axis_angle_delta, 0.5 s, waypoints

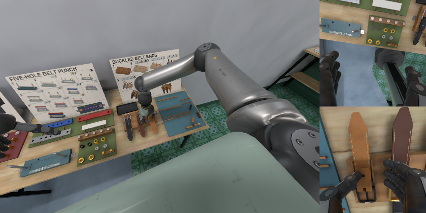R 495 -91 56, 0 0 -100, 8 100 0, 42, tips 0 -31 145, 23 28 146, 0 29 146, -23 29 146. L 400 339 346, 0 0 -100, 0 -100 0, 126, tips 0 76 145, 23 -74 147, 0 -74 147, -23 -74 147. Base. Head -22 54. Camera 123 -26 707, 54 -22 -81, -37 -93 0

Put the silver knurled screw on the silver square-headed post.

right position: 0.1 0.0 0.8; rotation: 0.90 -0.32 -0.30 0.1; gripper: 4.9; thumb: 0.0 -0.8 0.2; index: 0.0 1.2 0.2; middle: 0.0 0.8 0.2; ring: 0.0 1.1 0.1
left position: 0.0 0.0 0.0; rotation: 0.99 -0.16 -0.03 0.1
base: 0.0 0.0 0.0
head: 0.1 0.1
